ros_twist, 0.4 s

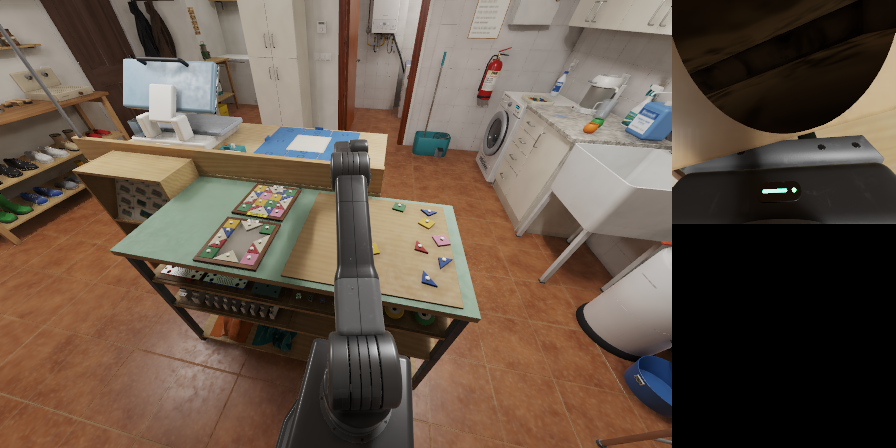R 810 103 33, 0 0 -100, -26 -96 0, 29. Base. Head 11 42. Camera -84 17 666, 73 15 -67, 20 -98 0

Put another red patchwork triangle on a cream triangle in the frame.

twist: {linear: {x: 0.000, y: 0.001, z: -0.002}, angular: {x: 0.00, y: 0.00, z: 0.00}}
gripper: {position: 0.001}
cmd_vel: {linear: {x: 0.000, y: 0.000}, angular: {z: 0.000}}
head: {pan: 0.00, tilt: 0.00}
